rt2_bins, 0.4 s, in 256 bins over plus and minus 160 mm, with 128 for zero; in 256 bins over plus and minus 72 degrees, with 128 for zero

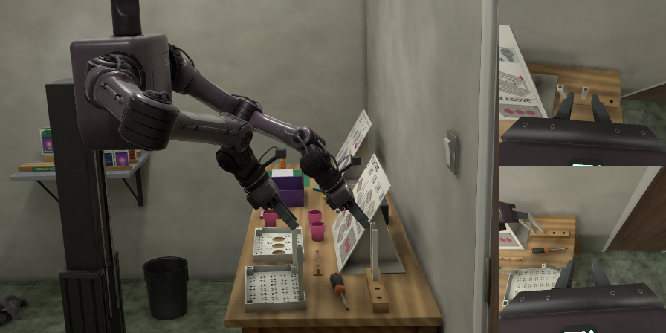R 465 -155 285, 59 10 -80, 17 -99 0, 34. L 637 103 200, 61 5 -79, 7 -100 0, 34. Base. Camera 610 -1667 787, -15 96 -23, 99 14 -5

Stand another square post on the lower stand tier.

0 128 128 128 128 128 128 177 136 124 127 128 127 128 177 128 128 128
